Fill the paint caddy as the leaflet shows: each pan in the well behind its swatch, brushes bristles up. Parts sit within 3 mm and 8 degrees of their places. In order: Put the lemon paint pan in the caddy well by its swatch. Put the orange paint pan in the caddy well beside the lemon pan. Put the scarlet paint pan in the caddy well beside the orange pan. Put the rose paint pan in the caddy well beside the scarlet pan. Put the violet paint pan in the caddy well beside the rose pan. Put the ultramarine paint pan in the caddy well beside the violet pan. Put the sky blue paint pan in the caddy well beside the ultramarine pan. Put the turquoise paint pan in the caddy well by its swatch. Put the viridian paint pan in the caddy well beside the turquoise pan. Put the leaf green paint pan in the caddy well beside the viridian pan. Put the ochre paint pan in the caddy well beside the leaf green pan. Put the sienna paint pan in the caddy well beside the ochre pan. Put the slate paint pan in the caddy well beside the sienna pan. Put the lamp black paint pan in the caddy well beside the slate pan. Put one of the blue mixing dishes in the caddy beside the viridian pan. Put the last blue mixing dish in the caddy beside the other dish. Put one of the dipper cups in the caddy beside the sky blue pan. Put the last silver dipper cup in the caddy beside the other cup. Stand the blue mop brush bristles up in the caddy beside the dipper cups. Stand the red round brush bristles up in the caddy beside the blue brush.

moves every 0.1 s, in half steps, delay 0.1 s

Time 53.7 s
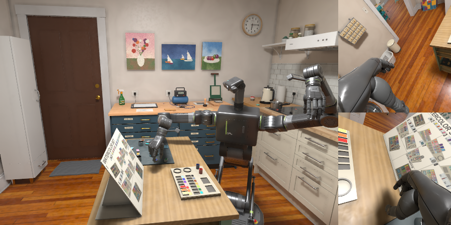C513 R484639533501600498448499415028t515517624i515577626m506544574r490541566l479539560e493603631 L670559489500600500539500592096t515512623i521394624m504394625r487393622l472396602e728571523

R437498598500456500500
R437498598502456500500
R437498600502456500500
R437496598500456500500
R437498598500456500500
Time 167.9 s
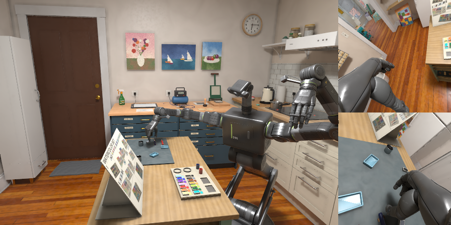C513 R469639617501600499438500422028t514517624i515577625m507543574r490540566l479539560e543607682 L634559454500600500568500574096t515512623i521394624m504394625r487393622l472396602e699571467

R453526595502482501500
R468538567502488501500
R481538538
R495528513
hold
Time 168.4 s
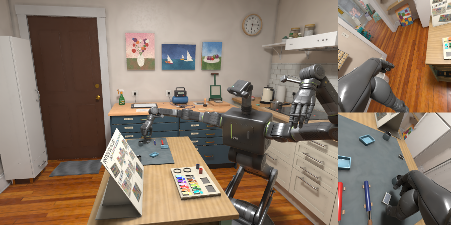C513 R460645636501600500447500415028t514517624i515577625m507543574r490540566l479539560e542608681 L634559455500600500568500574096t515512623i521394624m504394625r487393622l472396602e699571467

hold
hold
hold
R501496498500498500500
R503506497t500505500i500494500
R505522491499498502500t500511500i500489500
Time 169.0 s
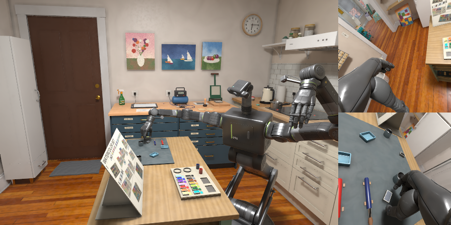C513 R459647636500600500448500415028t514517624i515577625m507543574r490540566l479539560e542608681 L634559455500600500568500574096t515512623i521394624m504394625r487393622l472396602e699571467

R507528492t501504500i501496500l500500499
R505520493i500498500
Rt500502500i500496500
hold
Rt500504500
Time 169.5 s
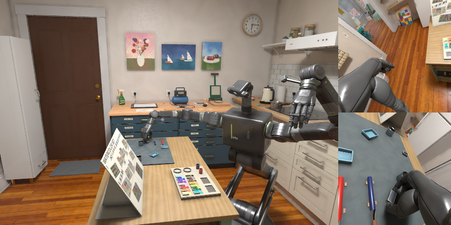C513 R460652635500600500448500414017t515524624i515568626m507543574r490540566l479539559e543608681 L634559455500600500568500574096t515512623i521394624m504394625r487393622l472396602e699571467

Rt500502500i500496499
Rt501507499i501491498m500500499r500500498l500501499
Rt501512497i502487496m500500497r500500497l501500497
R504484495l501501497
R509460488500502500500t501513497m500500497r500500497
R518440468500506500500m500500497r500500497l501501498
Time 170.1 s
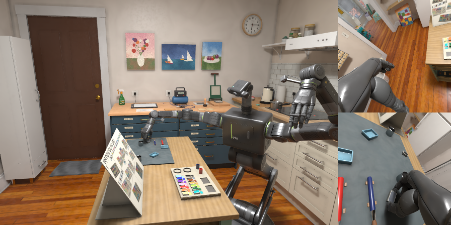C513 R460651635500600500448499414014t515525624i515565625m507543571r490540563l479539557e543608681 L634559455500600500568500574096t515512623i521394624m504394625r487393622l472396602e699571467

R534434438498510499500t501514497i502487497m500500497l500500498e504500506
R547448411498514499500m500500497r500500497l500500498e505502504
R554466397496518499500m500500497l500500498e506502502
R556482393496520500500t501512497i501488497m500500497r500501497l500501498e500496500
R558492392496520500500t501510497i501490497m500500497l500501498e494494498
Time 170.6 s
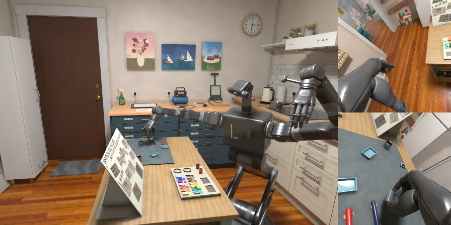C513 R468640620500600498441498419014t515526624i516565626m507544567r490540560l479540554e544608682 L634559454500600500568500574096t515512623i521394624m504394625r487393622l472396602e699571467

R559496390496520500500t501509498i501491498r500501498l500501498e483490489
R559498390494520498500t501507498i501492498m500501498r500501499e474488484
R560500388494520498500t501508498e462484475
R558498392494520498500r500502499e455482466
R558498392496520500500t501510499i501491498
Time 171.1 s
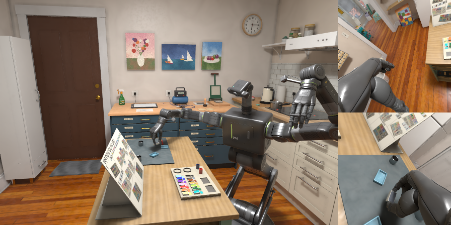C513 R481639594499600495429496430015t515525624i515566626m507544563r490542557l478541551e540605679 L634559454500600500568500574096t515512623i521394624m504394625r487393622l472396602e699571467

R559498390496522500500t501511498i501490497
R557498389496522500500
R557498391496520499500t501509498
R558498392496520499500t500508498i501492498
R558498392496520499500e428468387
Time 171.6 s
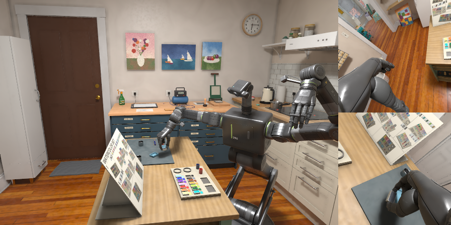C513 R495639568499600492418494443015t515525624i515566625m507545563r490543556l478541551e525599665 L634559454500600500568500574096t515512623i521394624m504394625r487393622l472396602e699571467

R558498392494520500500e436464375
R556496393496520500500t501510498i501491498
R558496392496520500500t501511498
R558498392496520500500i502490498
R558498392496520500500t501510498
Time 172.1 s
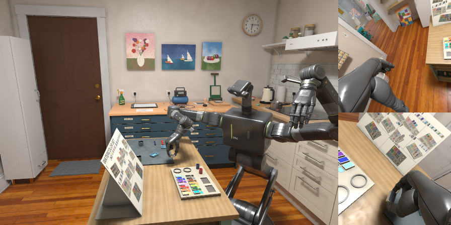C513 R508639542497599489410493457015t515526624i515566625m507545563r490543556l478541551e510592635 L634559454500600500568500574096t515512623i521394624m504394625r487393622l472396602e699571467

R558498394496520500500t501508498i502490498e495482346
R560498394496520500500t501507499i501492498e510480345
R558498394496520500500t500506499i500493498m500500501r500500501l500500501
R556508397496520500500t500505499i500494499m500500502r500499502
R552522404496518499500i500495499m500500503l501499502
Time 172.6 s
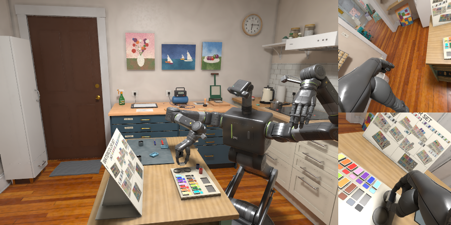C513 R522639516495599487404492473015t515525625i515566626m507545563r490543556l478541551e509588599 L635559454500600500568500574096t515512623i521394624m504394625r487393622l472396602e700571467

R540536428496514499500r500499502l501499502
R525542456t501504499i501495499m500499503r500499502l501499502e523518440
R511534483497504501500i501496499r500499502l500500502e511514472
R501518496t500503499m499500503r500499502l500500502
Rt500504499
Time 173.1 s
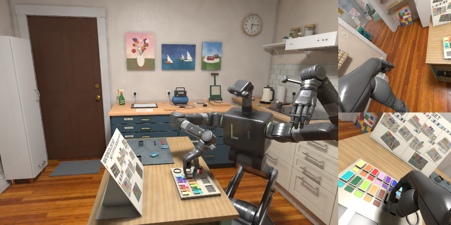C513 R530647500494599485402492483015t515525624i515566626m507543567r490541560l479540554e515592579 L635559454500600500568500574096t515512623i521394624m504394625r487393622l472396602e700571467

Rt500507498i501493498
Rt500511498i501490497m500500498r499501498l500500499
R500498504t501513498i502488497m500500497l500501498
R500502504498500499500t501515497i502486496r500500497
R498506506496500499500m500500497r500501497l501501498
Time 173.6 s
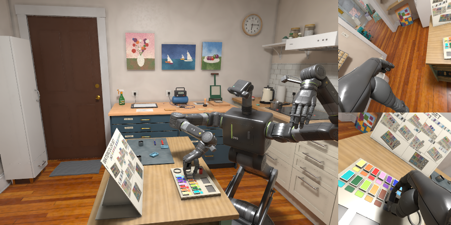C513 R530648500494599485402492483014t515525624i515566625m506544567r490541560l478540554e515592578 L635559454500600500568500574096t515512623i521394624m504394625r487393622l472396602e700571467

R498510506t501512497i501487497l500501498
R498508506t501511497i501489497m500501498
R500504504498500499500t501510498m500501498r500501499l500500499
R502500505499500497500t501508498i501491498
R500500506501500492500t501507498i501492498
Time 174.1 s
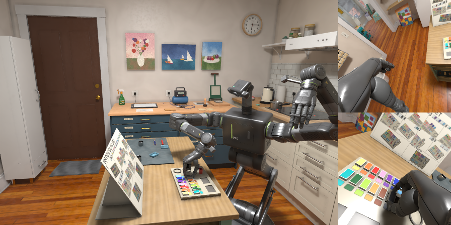C513 R530649501495598483402492483014t515526624i515566626m506545564r490542557l478542552e515594579 L635559454500600500568500574096t515512623i521394624m504394625r487393622l472396602e700571467

R497502503506500485500i501493498m500500501
R496504499518500487500t501507499r500500501l501500501
R498502493529500498500t500509499i501491498
R502502494525500503500t500513497i501488497
R501500498t501514496i502486496r500500499l500500499
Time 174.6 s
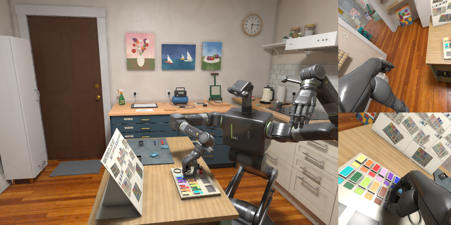C513 R530650501502600493401500483015t516525624i515566625m506545564r490543557l479542552e516594578 L635559454500600500568500574096t515512623i521394624m504394625r487393622l472396602e700571467

Rt501512497i502487497m500500499
Rt501510497i502489497
Rt501510498
Rt500505499i500495499
R501498503t500501500i500501500m500500501
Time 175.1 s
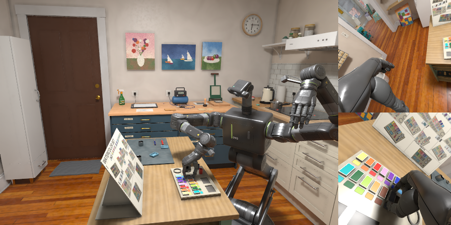C513 R530650500500600498401500483015t515526624i515566625m506545563r490543556l478542551e517593575 L635559454500600500568500574096t515512623i521394624m504394625r487393622l472396602e699571467

Rt500499500
Ri500502500
Rt500498500i500502500
Rt500498500i500503500
R499496502t500492500i500510500m500499504r500500503l500499503
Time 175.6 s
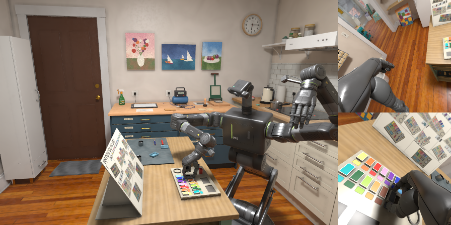C513 R530650500500600498401500483018t515523624i515568625m506545564r490543556l478542551e517593575 L635559454500600500568500574096t515512623i521394624m504394625r487393622l472396602e699571467

R499492502t500494500i500511500m500500506r500499504
R495478507i500509500m500500506r500497504l501498506
R489456513500502500500i500502500m500500506r500498505e498472510
R470444529500504500500i500498500r500499505l500500503
R445444550500508500500m500499503l500500502
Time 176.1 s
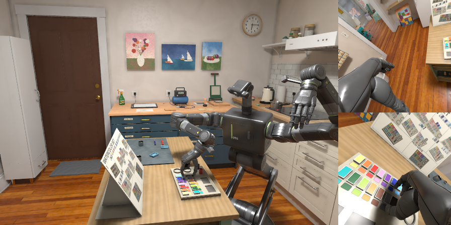C513 R529645502500600498401500484029t515517624i515579625m506544572r490540562l479539557e516591576 L635559454500600500568500574096t515512623i521394624m504394625r487393622l472396602e700571467

R420460570500512500500
R410478579500514500500m500500501r500500502
R407490582500514500500l500500501e474496591
R407496582502514501500
R407496580502514501500
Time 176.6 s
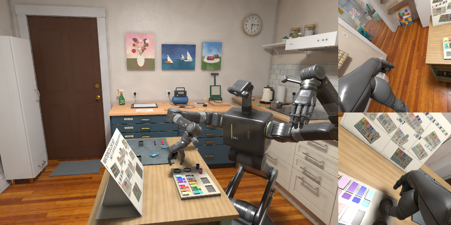C513 R507639520500600498400500494028t515517624i515577625m506544574r490540566l478539559e509588598 L634559454500600500568500574096t515512623i521394624m504394625r487393622l472396602e700571467

R407500582502514501500
R406500584500514500500
R407500582500514500500e496506578
R407498580500514500500e500504573
R407496580500514500500e503504565
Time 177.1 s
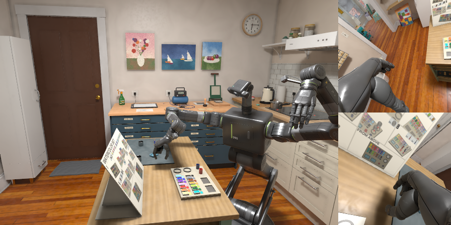C513 R487639537500600499400500505028t515517624i515577625m506544574r490540566l478540559e508590614 L634559454500600500568500574096t515512623i521394624m504394625r487393622l472396602e700571467

R407496580500514500500e504510562
R407498582502514501500e506506556
R407498582502514501500
R407496580499514502500
R409500581500514500500
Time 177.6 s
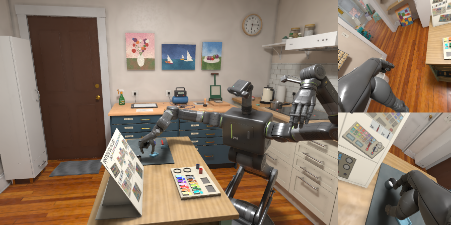C513 R465639556501600499401501516028t515517624i515577625m506544574r490540566l478540559e509591628 L634559454500600500568500574096t515512623i521394624m504394625r487393622l472396602e700571467

R409500581500514500500
R407498580502514501500
R407498580501514503500e502500511
R411504577501514503500e503498508
R418518574499512502500
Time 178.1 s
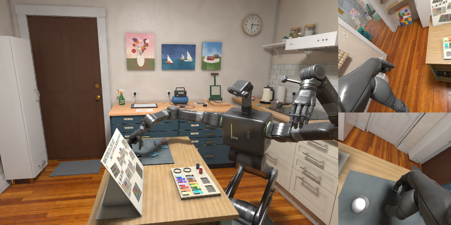C513 R443639574501600500404501527028t515517624i515577625m506544574r490540566l478540559e510593635 L634559454500600500568500574096t515512623i521394624m504394625r487393622l472396602e700571467

R437530557499510502500
R460540536
R484534515
R497518503
hold
